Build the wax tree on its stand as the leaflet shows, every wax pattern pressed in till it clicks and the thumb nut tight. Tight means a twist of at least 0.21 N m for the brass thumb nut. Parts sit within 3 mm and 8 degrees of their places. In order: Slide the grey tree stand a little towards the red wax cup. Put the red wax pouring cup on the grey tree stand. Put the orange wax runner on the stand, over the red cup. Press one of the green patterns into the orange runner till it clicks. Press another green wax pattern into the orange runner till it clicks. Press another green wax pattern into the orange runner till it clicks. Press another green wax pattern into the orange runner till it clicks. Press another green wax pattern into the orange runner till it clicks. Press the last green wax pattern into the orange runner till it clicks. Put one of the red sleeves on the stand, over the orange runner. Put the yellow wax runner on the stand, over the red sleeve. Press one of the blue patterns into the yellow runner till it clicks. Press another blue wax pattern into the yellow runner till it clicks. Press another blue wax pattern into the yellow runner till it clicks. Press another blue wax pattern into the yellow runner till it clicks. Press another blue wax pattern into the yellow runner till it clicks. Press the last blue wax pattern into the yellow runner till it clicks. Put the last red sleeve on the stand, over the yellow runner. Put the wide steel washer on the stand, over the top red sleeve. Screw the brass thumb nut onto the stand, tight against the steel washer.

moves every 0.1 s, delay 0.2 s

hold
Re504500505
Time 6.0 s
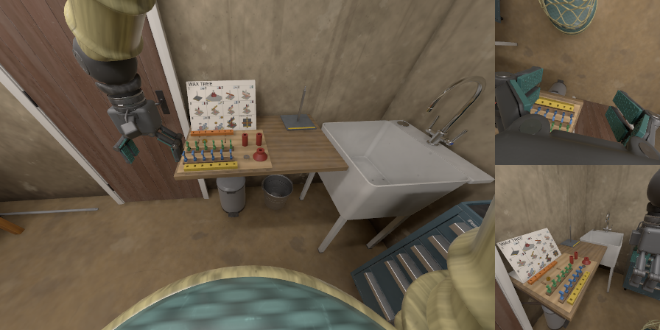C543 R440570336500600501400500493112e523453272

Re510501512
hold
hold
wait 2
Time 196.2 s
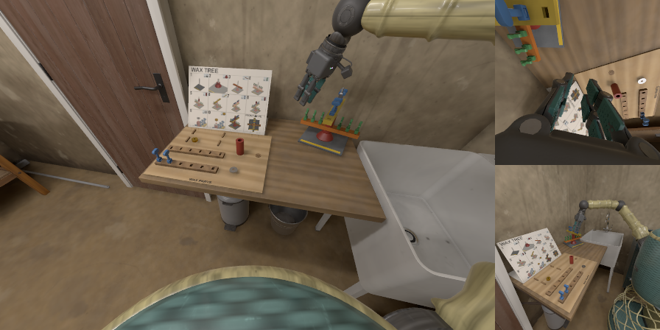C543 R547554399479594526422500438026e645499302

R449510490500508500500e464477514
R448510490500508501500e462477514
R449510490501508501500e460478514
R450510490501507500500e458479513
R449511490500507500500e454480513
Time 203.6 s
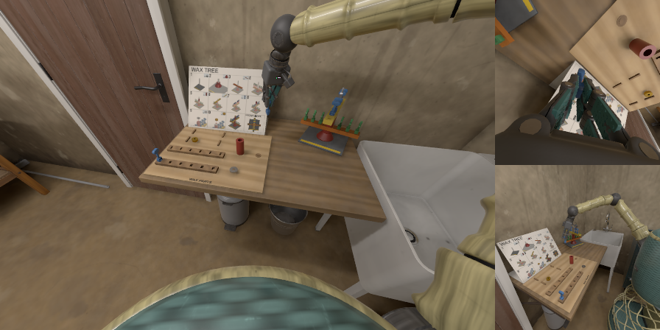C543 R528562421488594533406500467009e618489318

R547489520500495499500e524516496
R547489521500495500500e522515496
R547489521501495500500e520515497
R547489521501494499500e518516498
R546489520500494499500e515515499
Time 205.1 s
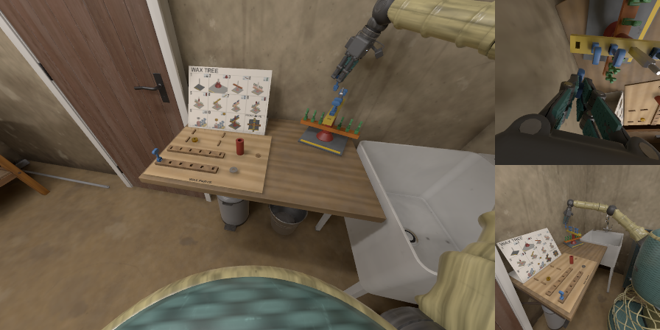C543 R607551451474594523433500425009e642516320

R509511492500491500500
R505507494500494500500
R501503498
hold
hold
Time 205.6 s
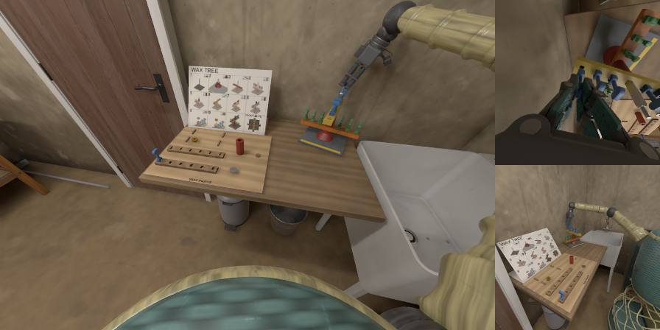C543 R613557448471594520446501416009e646520319

hold
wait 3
R498502499499500500500
R498504499
R499507500
R500508500
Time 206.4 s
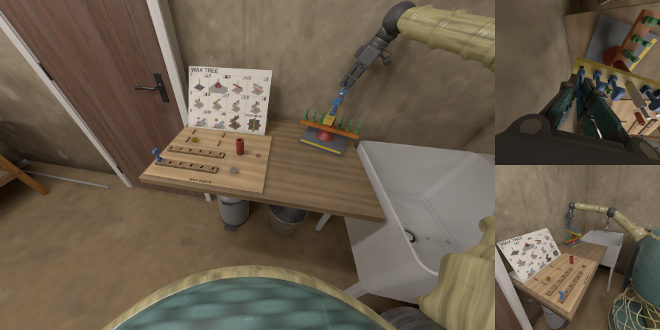C543 R612557448471594519446500416009e646521319

R499508499
R499508500
R499507500e503506501
R498506500
R499505499
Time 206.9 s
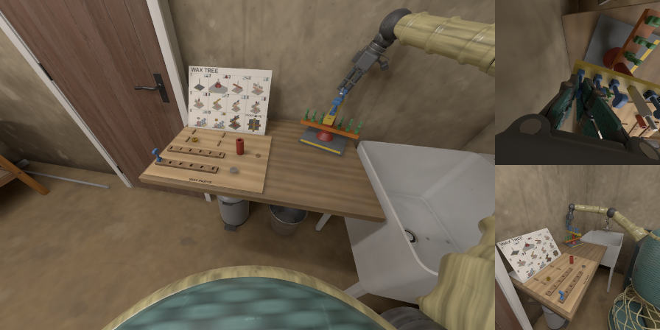C543 R612562448471594519446500416009e647523319

R498504499
hold
hold
R498499499
R498496499500500500514
R498496499500500500513
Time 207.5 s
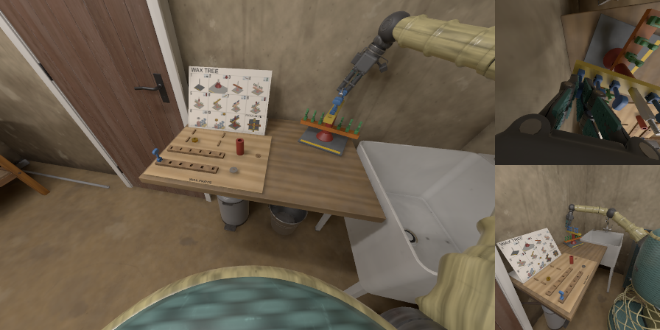C543 R612562448471594519446500416009e647523319

hold
hold
R500497500
R500488500
R498479500
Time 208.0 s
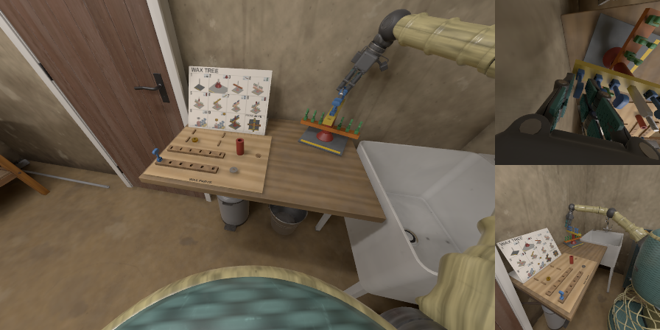C543 R612561448471594519446500416022e647522319

R496475499500502500500
R491476497500504500500
R477482492500507500500e499490493
R463490486500509500500e502489490
R453498483500510500500e502488489
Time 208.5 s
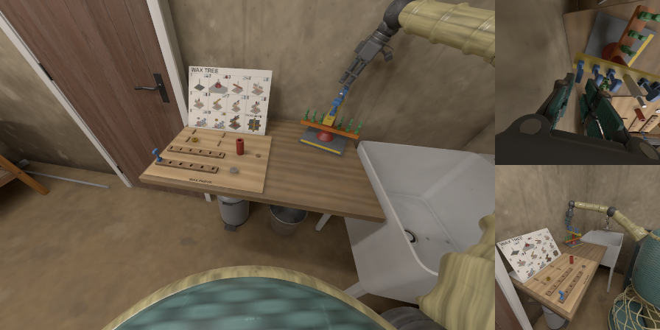C543 R609550447472594520442500419022e645517318

R449502482500510500500e499487491
R448505482500509500500e497487493
R448506482500508500500e495487495
R448506481500508500500e492486498
R451506483500507500500e490487500
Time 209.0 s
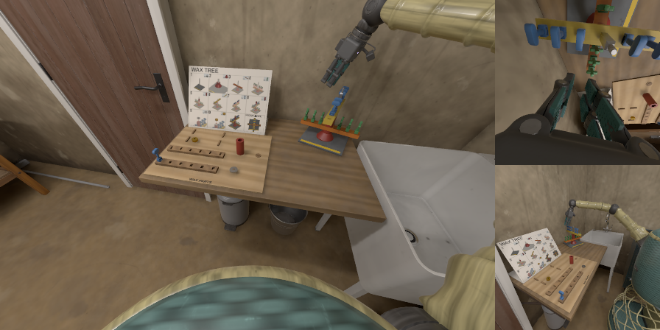C543 R583551437476594525428500431022e644510313

R470503489500504501500e496498503
R490501496e504510504
Re507516506
R498501500499500500504e505514506
R477502493500503500500e497503506
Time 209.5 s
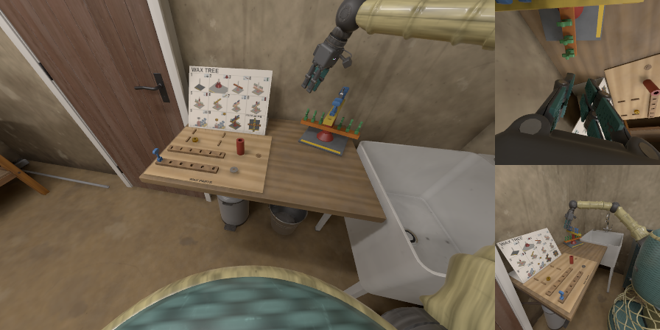C543 R567553431478594527422500437022e643510315

R457505485500506500500e489491505
R448507481500507500500e483485505
R448507481500506500500e481484506
R448508482500506500500e478484508
R448508482500507500500e475483509
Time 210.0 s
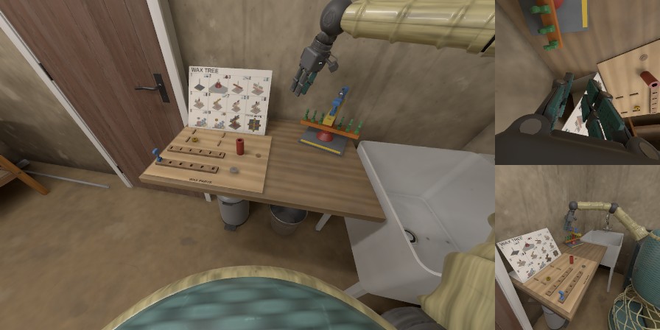C543 R549556425481594529417500444026e637506318

R448507482500506500500e474483509
R448507481500506501500e471482509
R449508482500506501500e469482509
R449508482500506500500e466483509
R449508482500506500500e464484509
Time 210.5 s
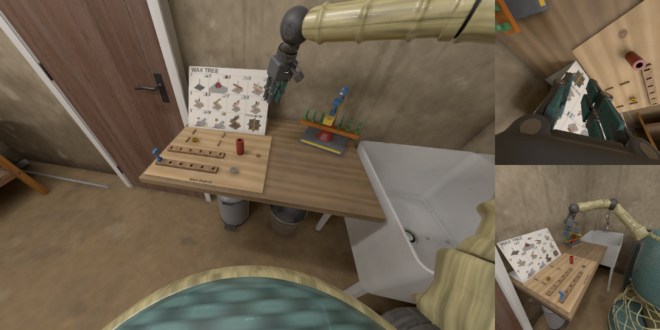C543 R521561415484594531411500455026e621496323

R449509481500506501500e462484509
R449508482500506501500e459484508
R449508482500506500500e457485508
R449509482500506500500e455487507
R449509481500506500500e453487506
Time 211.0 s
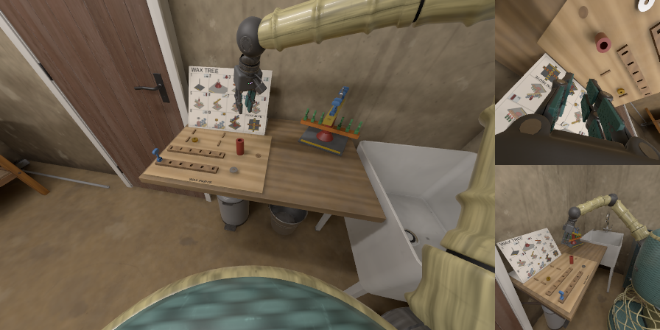C543 R493565405488594533406500466026e599487327

R449509481500507501500e452489505
R449509482500507501500e451490503
R449510482500507500500e448492502
R449510482500508500500e447494501
R450511482500508500500e447496499
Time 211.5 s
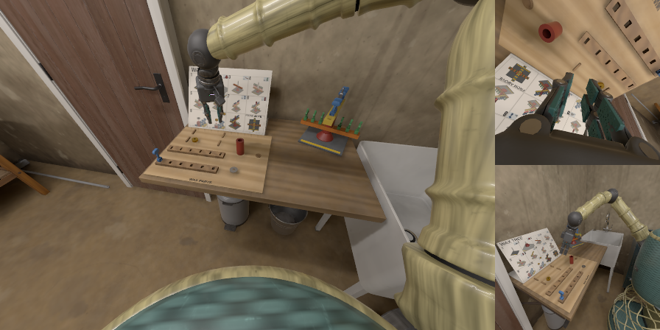C543 R465571395493594534402500479026e571481329

R450511482500509500500e446498498
R450513482500509501500e445500497
R450515482500510501500e445502495
R451516483501511500500e444505494
R452516483501511500500e448512498
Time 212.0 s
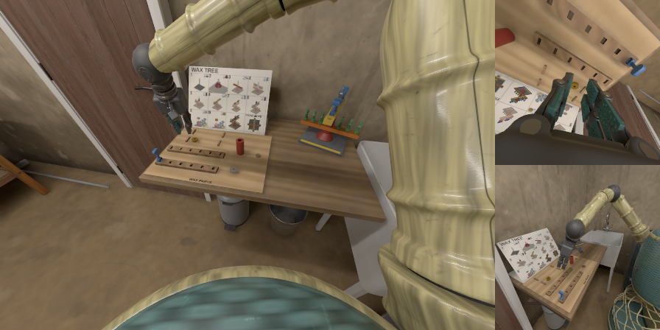C543 R437578384499594534400500496026e540480327

R457516484500511500500e455515500
R465515487500510501500e461513497
R475511491500507501500
R486506494500504500500
R495502498
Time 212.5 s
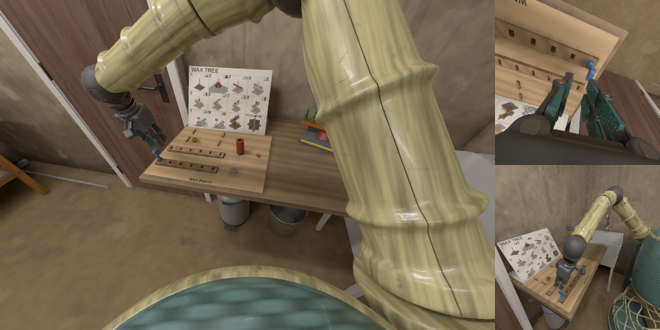C543 R414586376506594534401500516026e516486325

hold
hold
hold
hold
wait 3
R501508501
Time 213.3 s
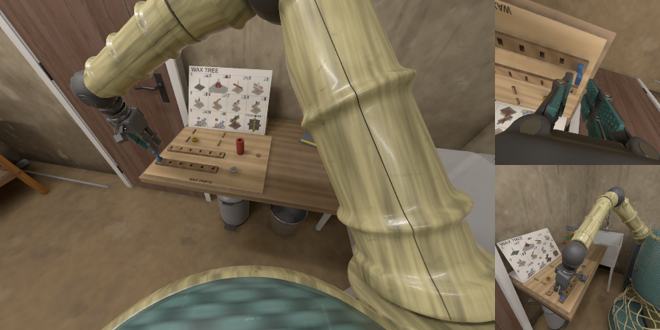C543 R412587375506594534402500518026e515487325

R502515502
R501518503e497506505
R501516503e497506505
R501512501e498505503
R500508500501500500500e499503502
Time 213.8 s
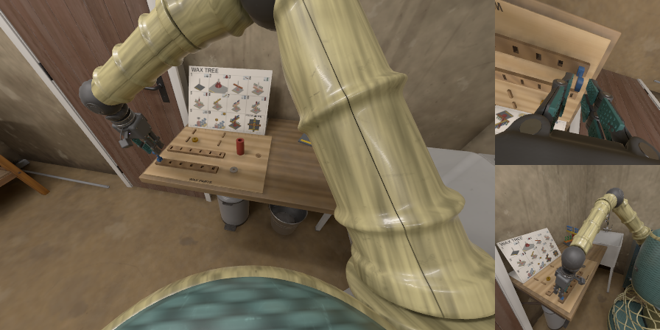C543 R413594377506594534402500518026e513489327

Re499501501
R500501500
R500500500
R500500500500500501474
hold
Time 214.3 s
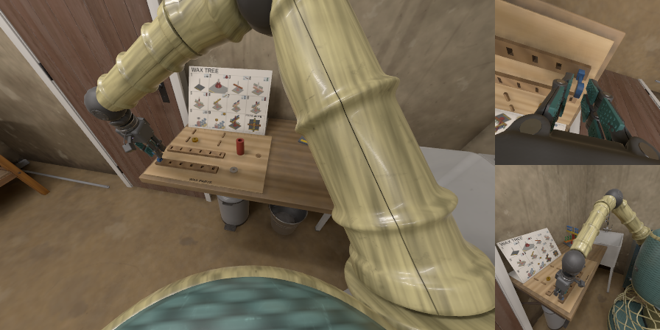C543 R413596377506594534402500518026e513490327

R500499500
hold
hold
hold
R501491500
R503482500500498500500
